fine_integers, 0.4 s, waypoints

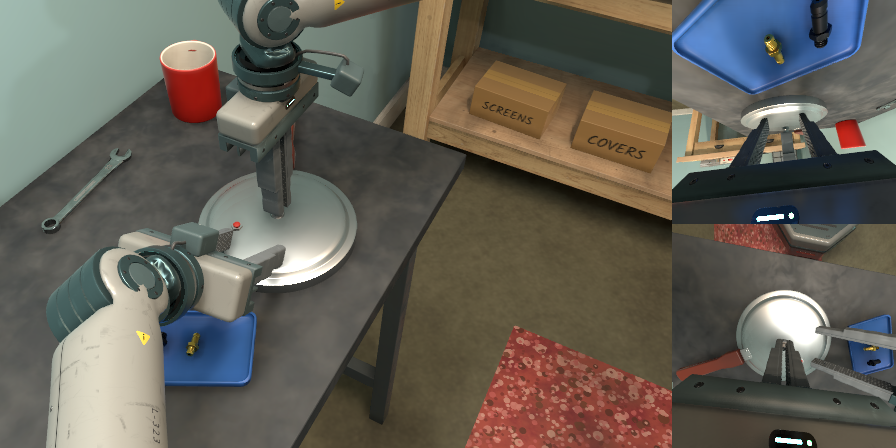R 708 -86 56, 0 0 -100, -2 100 0, 7. L 703 -16 41, 8 -80 -60, 99 11 0, 57. Camera 400 364 599, 31 -61 -73, -88 -47 2
70838,-8624,5589,276,-31414,-18,683,70298,-1579,4056,15608,17398,-7847,5677

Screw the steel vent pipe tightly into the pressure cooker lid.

70909,-8623,5525,-15811,-27153,20,0,70264,-1576,3002,15717,17509,-7710,5656
